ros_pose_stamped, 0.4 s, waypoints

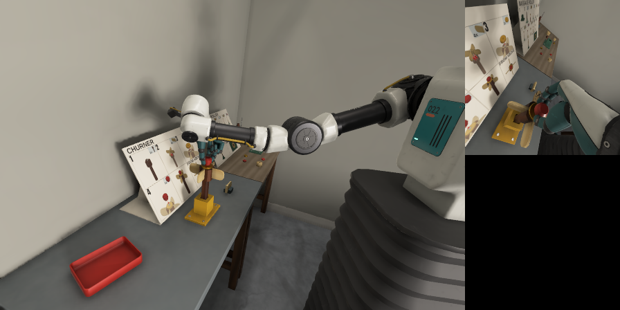R 593 -232 237, 0 0 -100, -38 -93 0, 24, tips 15 28 124, 24 66 126, 6 68 125, -10 40 59, -21 39 54. Base. Camera 474 477 563, 3 -92 -38, -99 -8 11
pose: {position: {x: 0.5926, y: -0.2323, z: 0.2365}, orientation: {x: -0.981, y: 0.192, z: -0.001, w: 0.001}}
gripper: {position: 0.0241}
thumb: {thumb_x: 0.0153, thumb_y: 0.0280, thumb_z: 0.1243}
index: {index_x: 0.0237, index_y: 0.0663, index_z: 0.1256}
middle: {middle_x: 0.0064, middle_y: 0.0681, middle_z: 0.1253}
ring: {ring_x: -0.0095, ring_y: 0.0397, ring_z: 0.0591}
little: {little_x: -0.0209, little_y: 0.0393, little_z: 0.0535}
base: {forward: 0.0000, left: 0.0000, turn_left: 0.000}

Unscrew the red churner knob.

pose: {position: {x: 0.5927, y: -0.2322, z: 0.2376}, orientation: {x: -0.996, y: 0.088, z: 0.000, w: 0.002}}
gripper: {position: 0.0094}
thumb: {thumb_x: 0.0164, thumb_y: 0.0466, thumb_z: 0.1187}
index: {index_x: 0.0230, index_y: 0.0581, index_z: 0.1232}
middle: {middle_x: 0.0062, middle_y: 0.0583, middle_z: 0.1220}
ring: {ring_x: -0.0104, ring_y: 0.0414, ring_z: 0.0567}
little: {little_x: -0.0208, little_y: 0.0406, little_z: 0.0518}
base: {forward: 0.0000, left: -0.0001, turn_left: 0.000}
